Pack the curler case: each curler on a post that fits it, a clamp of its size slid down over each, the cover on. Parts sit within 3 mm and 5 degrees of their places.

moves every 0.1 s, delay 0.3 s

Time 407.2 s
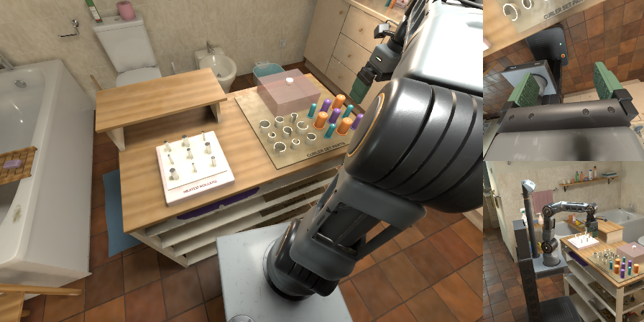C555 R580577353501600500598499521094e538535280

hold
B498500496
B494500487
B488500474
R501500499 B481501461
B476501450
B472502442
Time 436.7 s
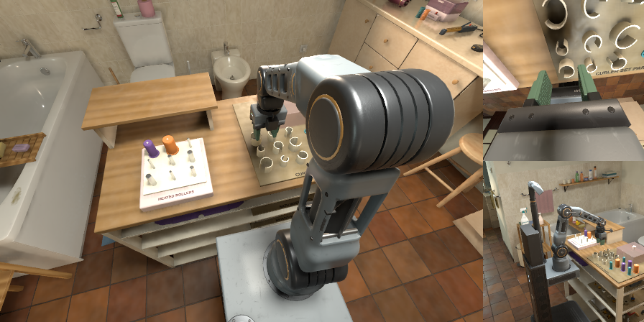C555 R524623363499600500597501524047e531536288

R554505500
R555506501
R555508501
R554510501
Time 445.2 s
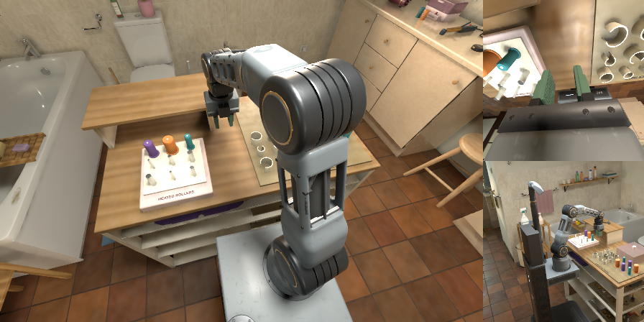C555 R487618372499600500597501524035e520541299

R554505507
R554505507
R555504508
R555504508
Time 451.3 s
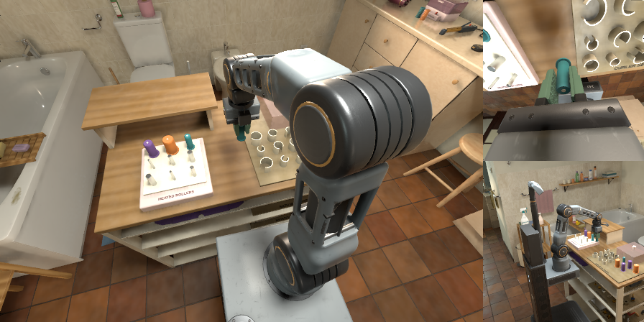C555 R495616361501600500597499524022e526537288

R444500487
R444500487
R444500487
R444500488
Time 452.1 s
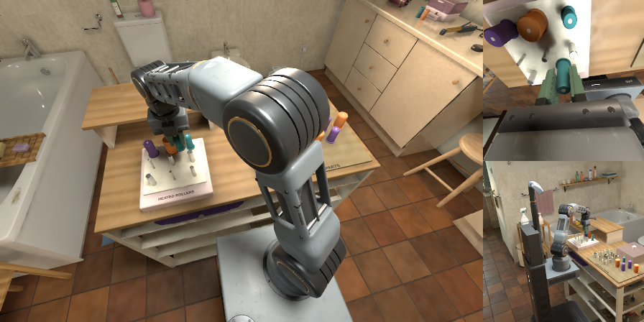C555 R444615350501600500597500524022e505544295

R468509493
R483507497
hold
hold
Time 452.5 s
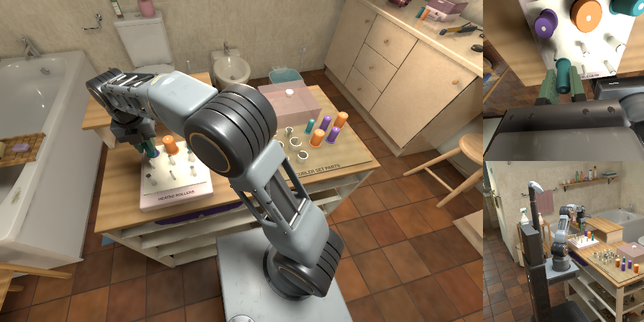C555 R425617345500600500597500524022e493551298

hold
hold
R500506500
R500511499
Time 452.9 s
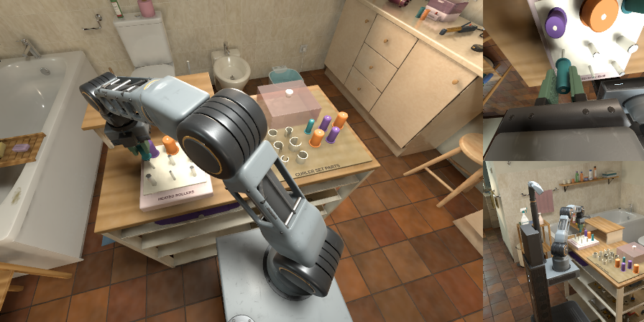C555 R423618345500600500597500524022e492552298

R500515499
R500517500
R500522501
R500526501
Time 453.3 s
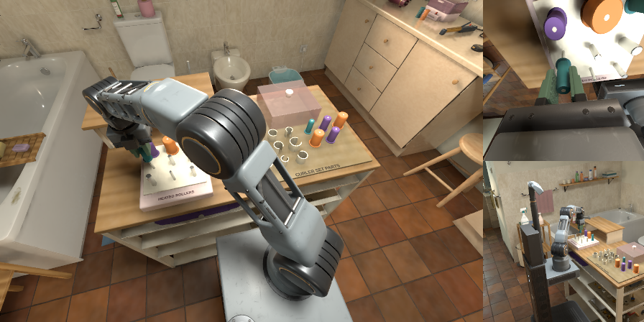C555 R423622345500600500597500524022e491553299

R500523500
R500518500
R500509501
hold
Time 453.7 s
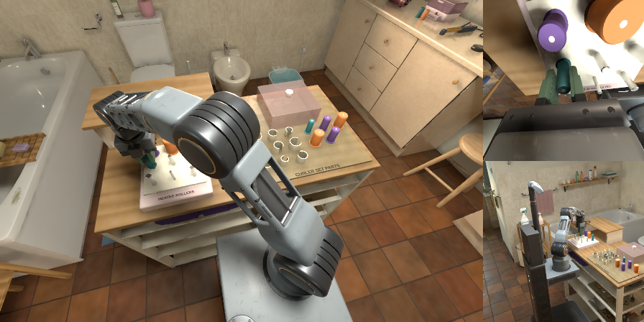C555 R423633345500600500597500524022e489555300

hold
R500502500500500500521
hold
hold
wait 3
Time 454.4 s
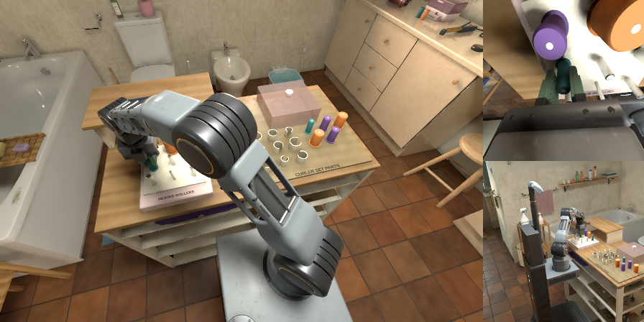C555 R423635345500600500597500524022e489555300

hold
hold
R500490500
R500474501
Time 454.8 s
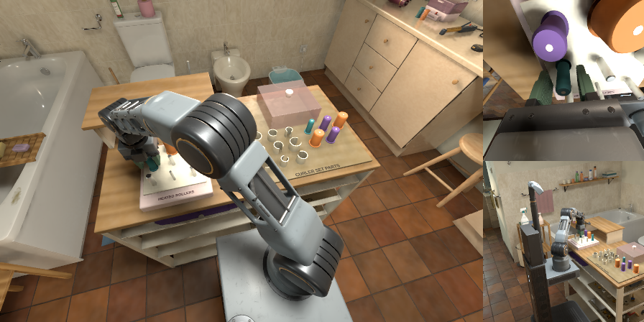C555 R423635345500600500597500524043e489556300

R505462502
R513459503
R526467506
R542483510
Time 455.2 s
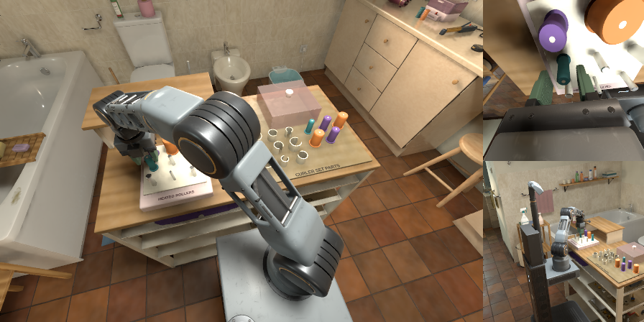C555 R424625345500600500597500524043e491553299

R552496512
R555501513
R554503513
R554504513
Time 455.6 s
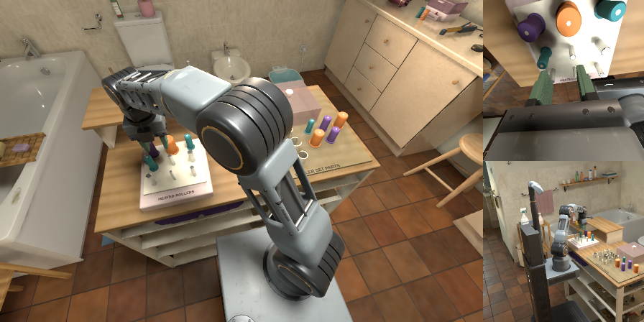C555 R441617349500600500597501524043e503545296

R554504512
R554504512
R554504513
R554504513
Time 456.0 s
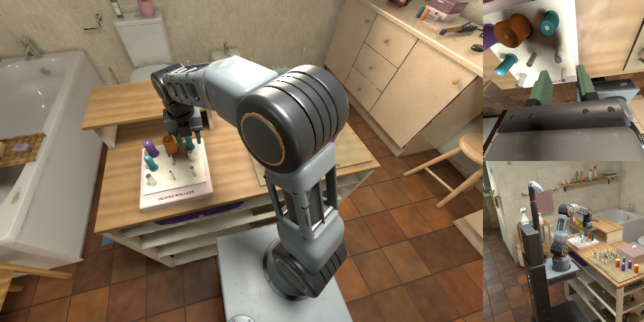C555 R464618354499600500597501524043e515540293

R555504513
R555504513
R554505513
R554505513
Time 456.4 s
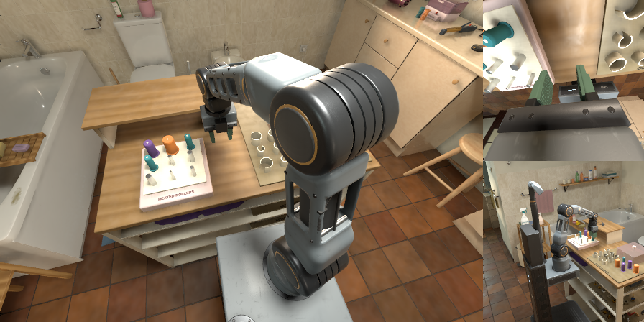C555 R488620360499600500597501524043e523538290

R554504513
R554504514
R554505514
R554505514
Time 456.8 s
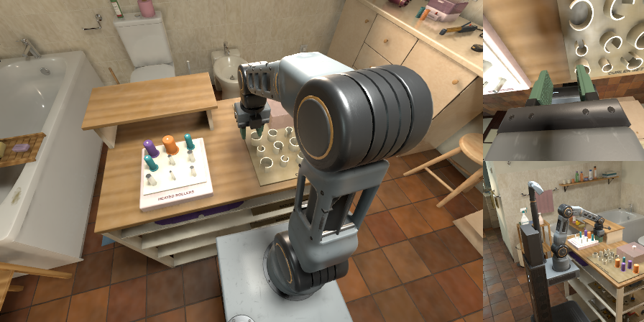C555 R509621364500600500597500524043e527537290

R555504513
R555504513
R554505514
R554505514501500500500
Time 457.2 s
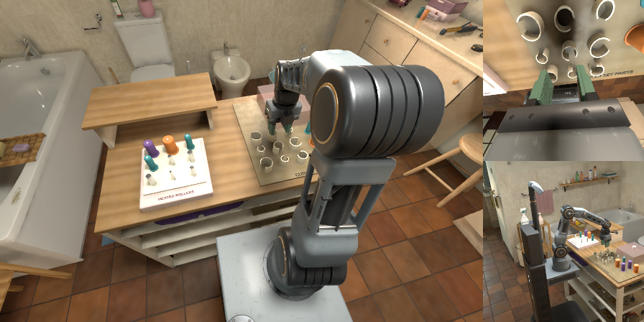C555 R533623370500600500597500524043e532538293

R555505514
R555505513
R554507514
R554509514
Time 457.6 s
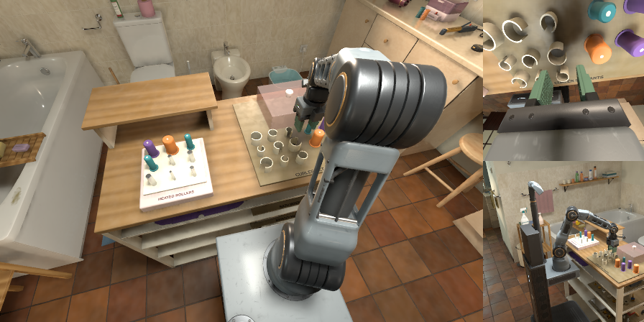C555 R559625376499600500597501524043e541541301

R547512512
R536514509
R522512506
R509507503
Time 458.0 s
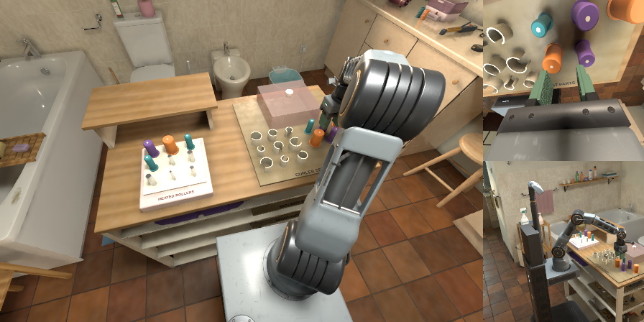C555 R582629381499600500597501524043e550547310

R502502501
hold
hold
R500511501
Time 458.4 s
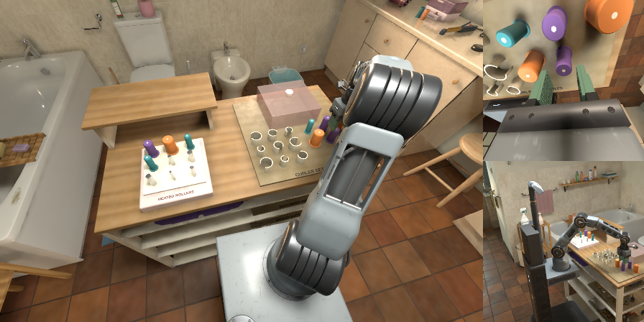C555 R588632383500600500597500524043e554550313

R500523501
R500526501
R499521500
R499512499
hold
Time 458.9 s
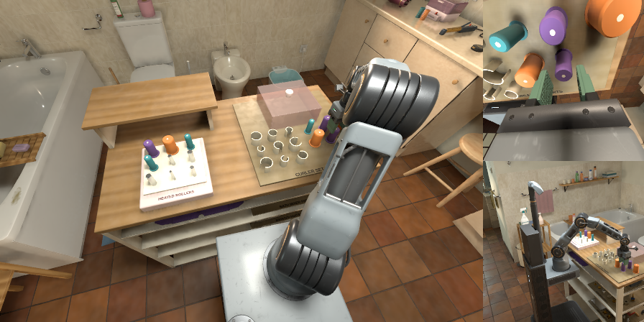C555 R588637383500600500597500524043e554552314

R500500500500501500500
hold
hold
R500500500500500500460
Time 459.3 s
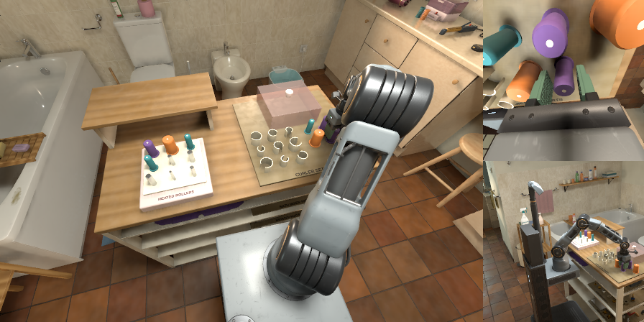C555 R588643383500600500597500524043e555553316

R500500500500500500460
R500500500500500500460
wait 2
R500500500500500500465
R500500500
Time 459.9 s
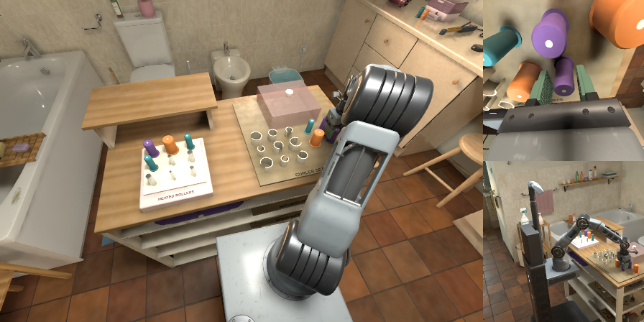C555 R588643383500600500597500523035e555553316

hold
R500497500
R500483500
R500467500
R495456499
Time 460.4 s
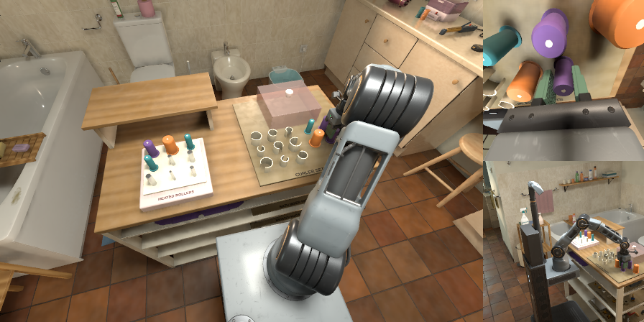C555 R588643383500600500597500523030e555553316

R487454498
R472462494
R458475490
R450486488
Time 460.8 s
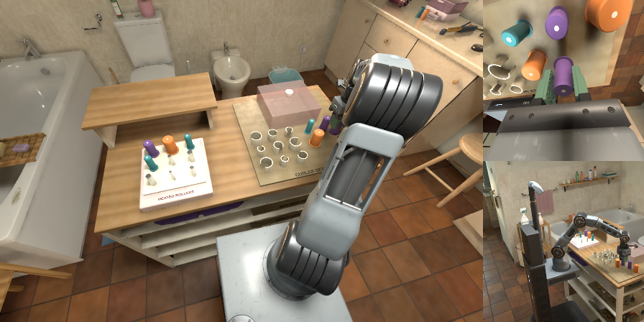C555 R585625383500600500597500523030e551548310

R447492488
R447496488
R446498487
R446499487
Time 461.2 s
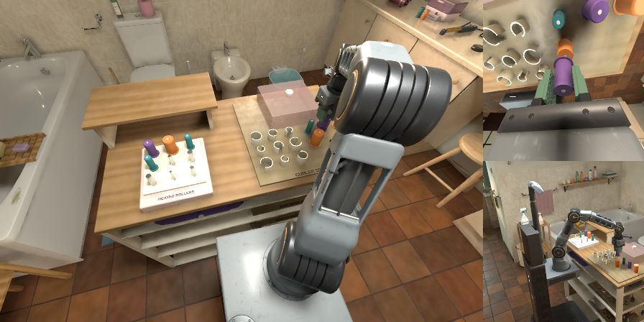C555 R564617378500600500597499523030e542541301

R446499488
R446500488499499500500
R446500487
R447499487
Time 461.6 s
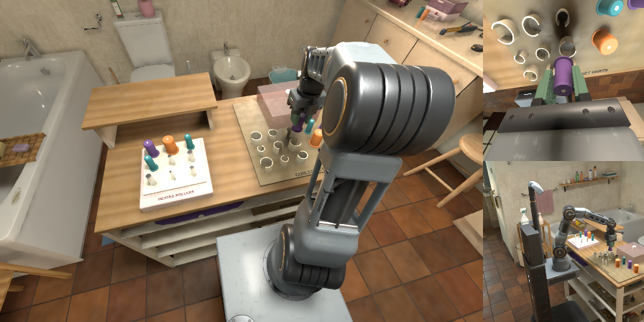C555 R541617372500600500597500523030e535538293

R447499488500500501500
R446500488
R446500488
R446499488
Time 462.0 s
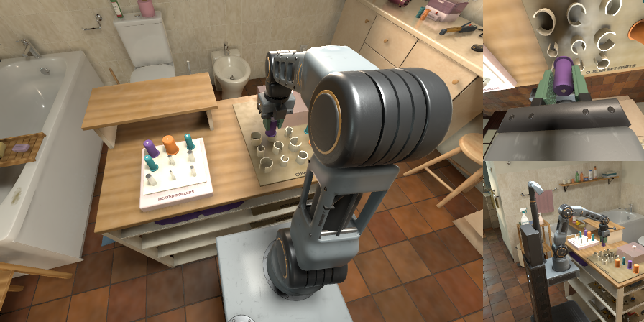C555 R521616368501600500597499524030e531537290

R446499488
R446499488
R446500488
R446500488
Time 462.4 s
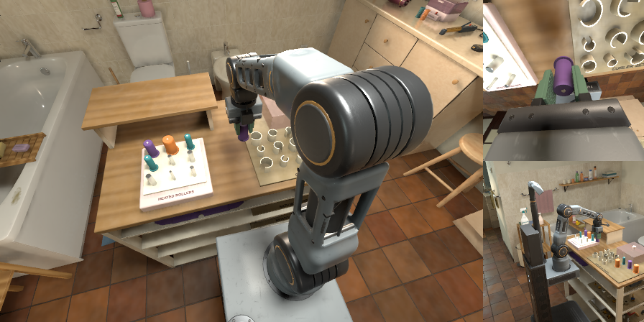C555 R494616362501600500597499524030e525537289

R445500488
R445500487
R446501487
R446502488
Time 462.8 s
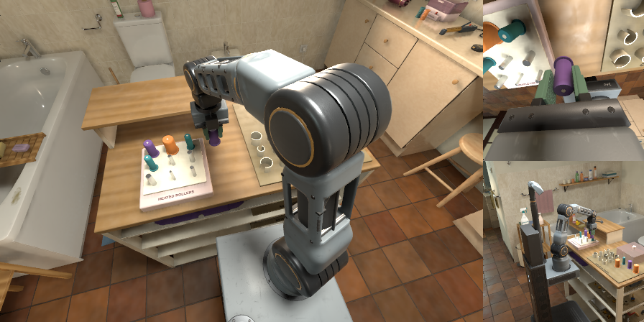C555 R471615356500600500597500524030e518539291

R448504489
R457507491
R469509493500499500500
R484507497
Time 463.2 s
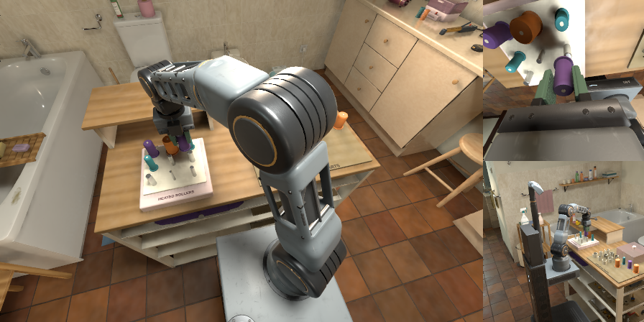C555 R448616351500600500597500524030e507543295

R495503499
hold
R500500500
hold
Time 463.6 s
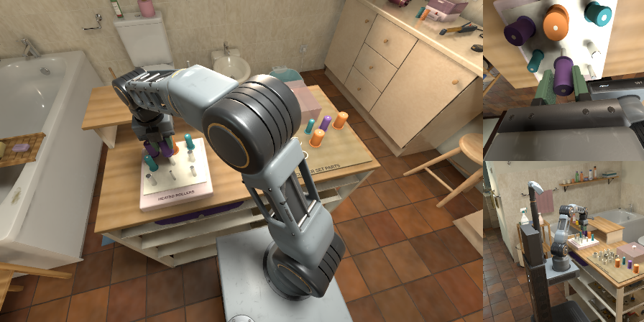C555 R439618349500600500597500525030e502546297

R500506500
R501512500
R500515500
R500517500
R500522500
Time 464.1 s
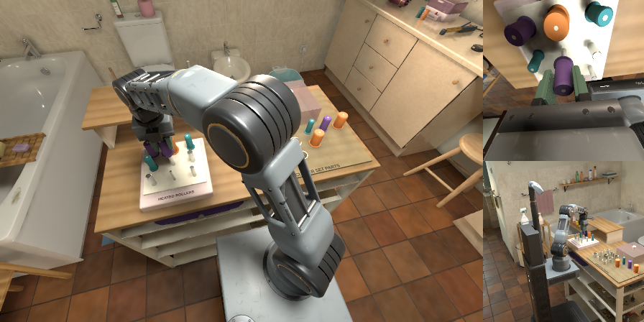C555 R439620349500600500597500525030e501546297

R500526500
R500523500
R500517500
R500509501
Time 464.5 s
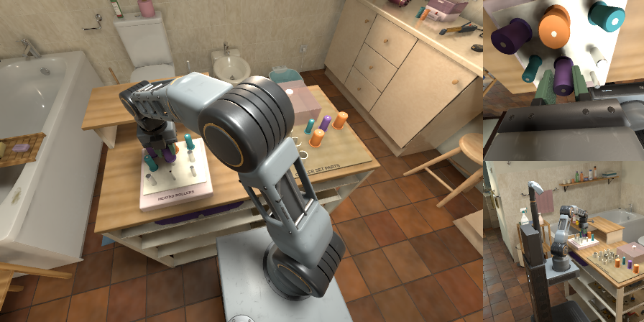C555 R439627349500600500597500525030e499548298

R500503501
hold
hold
R500502500500501500521
